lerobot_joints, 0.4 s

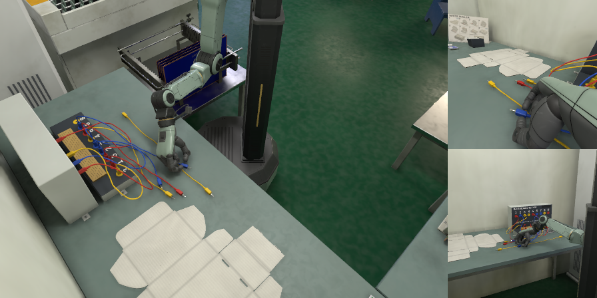R joints -63 5 98 29 -68 2, 196 532 764, -46 18 -87, 37 93 0, 9, tips 22 37 128, 23 76 130, 8 53 89, -13 48 80. Torso joints 595. Base. Camera 28 1259 1761, 1 -63 -78, -100 -2 0
{"j1.pos": -62.6, "j2.pos": 5.5, "j3.pos": 98.5, "j4.pos": 29.3, "j5.pos": -68.0, "j6.pos": 2.5, "grip.pos": 8, "thumb_x.pos": 22.3, "thumb_y.pos": 36.6, "thumb_z.pos": 128.3, "index_x.pos": 23.5, "index_y.pos": 76.4, "index_z.pos": 130.2, "middle_x.pos": 7.7, "middle_y.pos": 52.9, "middle_z.pos": 89.3, "ring_x.pos": -13.4, "ring_y.pos": 48.4, "ring_z.pos": 79.6, "t1.pos": 595.3, "forward.pos": 0.0, "left.pos": 0.0, "turn_left.pos": 0.0}

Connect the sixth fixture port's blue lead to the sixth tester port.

{"j1.pos": -62.5, "j2.pos": 3.7, "j3.pos": 99.7, "j4.pos": 29.5, "j5.pos": -67.7, "j6.pos": 2.1, "grip.pos": 8, "thumb_x.pos": 22.5, "thumb_y.pos": 36.1, "thumb_z.pos": 128.5, "index_x.pos": 23.2, "index_y.pos": 76.7, "index_z.pos": 130.3, "middle_x.pos": 7.7, "middle_y.pos": 53.0, "middle_z.pos": 89.5, "ring_x.pos": -13.4, "ring_y.pos": 48.5, "ring_z.pos": 79.8, "t1.pos": 595.3, "forward.pos": 0.0, "left.pos": 0.0, "turn_left.pos": 0.0}
